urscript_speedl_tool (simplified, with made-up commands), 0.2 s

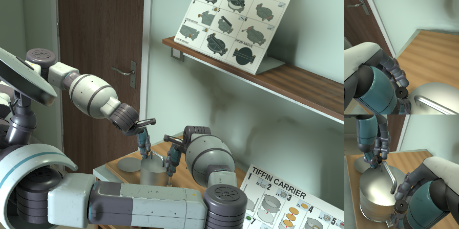R 67 1083 1609, -26 97 -1, 2 1 100, 26, tips 21 35 153, 34 82 155, 9 81 154. L -39 1082 1721, 27 96 -1, 3 -2 -100, 24, tips 21 -36 153, 34 -79 155, 9 -80 154. Base. Camera 2075, 3 47 88, 100 -7 0

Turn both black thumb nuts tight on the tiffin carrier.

right: speedl(in_tool([-0.001, -0.003, 0.002, -0.10, -0.01, 0.40]), a=5)
right: rq_move(202)
right: set_thumb([0.000, 0.008, 0.000])
right: set_index([0.001, 0.020, -0.004])
right: set_middle([0.000, 0.000, 0.000])
left: speedl(in_tool([0.003, 0.000, -0.001, -0.17, -0.03, 0.71]), a=5)
left: rq_move(216)
left: set_thumb([0.000, -0.010, 0.000])
left: set_index([0.000, 0.010, 0.000])
left: set_middle([0.000, -0.005, 0.001])
set_base([0.000, 0.000, 0.00])
